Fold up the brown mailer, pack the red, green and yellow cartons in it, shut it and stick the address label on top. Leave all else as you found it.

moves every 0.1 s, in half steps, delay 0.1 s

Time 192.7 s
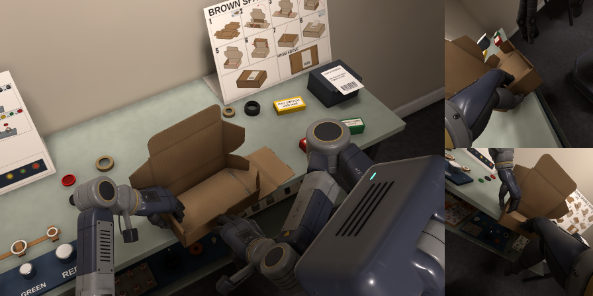C549 R496722362486598516453479586096t515488623i521606624m504606625r488607621l472604602e549675401 L461733388506600503412507453003t516453623i520434624m504436624r488438620l473437609e435709306

R451524492503500496500e463478478
R467512506502498498500
R485504508
hold
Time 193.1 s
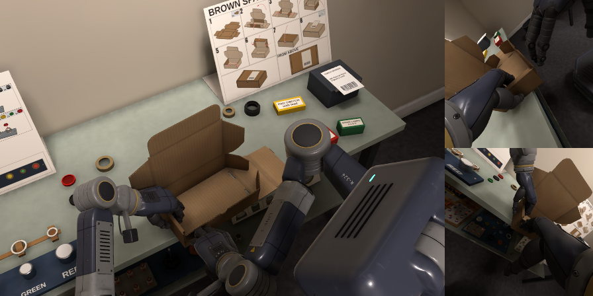C549 R484728361490598519452479585096t515488623i521606624m504606625r488607621l472604602e540670395 L461733388506600503412507453003t516453623i520434624m504436624r488438620l473437609e435710306

hold
hold
Li500518493m500510496r500504499
hold
R504500503
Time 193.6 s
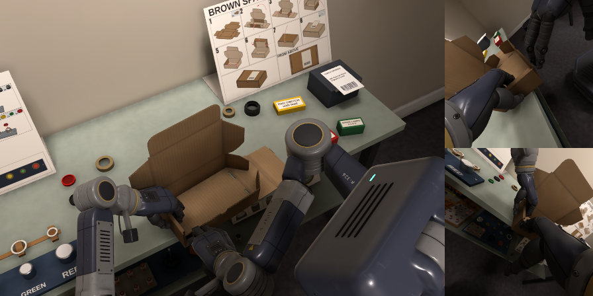C549 R484728361490598518452479585096t515488623i521606624m504606625r488607621l472604602e540670395 L461733388506600503412507453003t516453623i521435624m504436624r488438621l473437609e435710306

R507498507500498500500
R505498509500496500500
R501498510
R497500508
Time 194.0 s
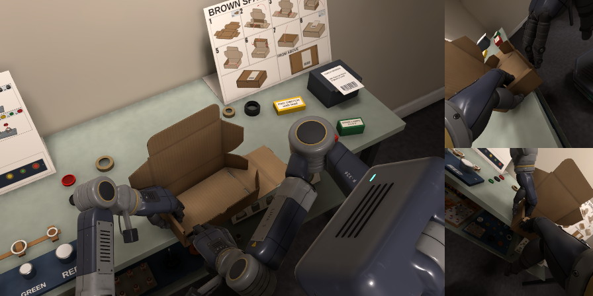C549 R485728362489598518451479584096t515488623i521606624m504605626r488607621l472604602e542670396 L461733388506600503412507453003t516453623i521435624m504436624r488438621l473437609e435710306

R495500509m500503499
R495500509
R493500511m501506499
R493500511i500501500
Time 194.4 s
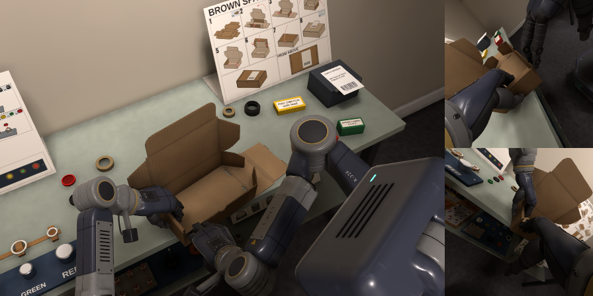C549 R484728364489598519451478584096t515488623i521604624m503602626r488607621l472604602e543670397 L460732388506600504413507452003t516454623i520435624m504437624r488439620l473437609e435709306

R502500498500500500500m501508499 L502500500500500500500
Ri501503499m502510498
Lt501475487r500503499
hold
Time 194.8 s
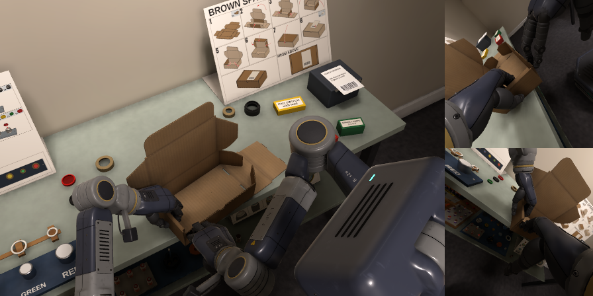C549 R484728363489598519451478584096t515488623i521605625m504606625r488607621l472604602e542670396 L460732389506600504413507452003t516454623i521435624m504437624r488439620l473437609e435709306

hold
Ri500502499
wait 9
Rm501504499
hold
hold
hold
hold
Rm501503499 Lt500474487i500519493
hold
hold
L504500498
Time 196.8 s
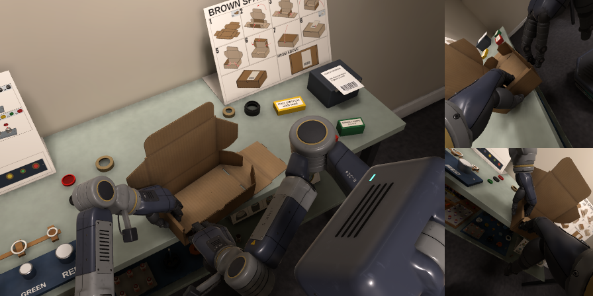C549 R484728363489598519451478584096t515488623i521602625m504606625r488607621l472604602e542670397 L460732389506600504413507452003t515454623i521435624m504437624r487439620l473437609e435709306

R500500498498498500500 Lt500480490i500516494m501507497r500502499
R497502492500496500500 Lt499484493i500512496m501505498r500501500
R493502489502492502500 Lt499486494i500510497
R490502487502492502500 Lt499488495i500508497m500504498r500501500l499499500
R491502493502494502500 Lt499489496i500507498m500503499
